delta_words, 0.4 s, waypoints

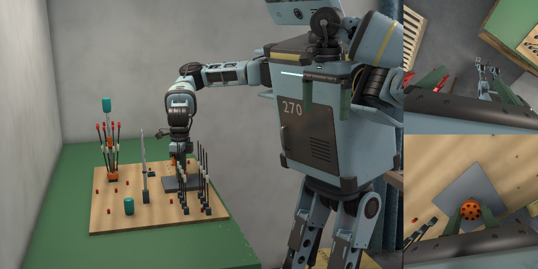R -94 566 1642, 0 100 0, 24 0 97, 43. L 287 247 1133, 0 100 0, -50 0 86, 110. Base. Camera 625, -1 25 97, 100 4 0

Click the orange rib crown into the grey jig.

R right 2 down 12 tipnear 1 close 12 L right 0 tipaway 0 B500500500
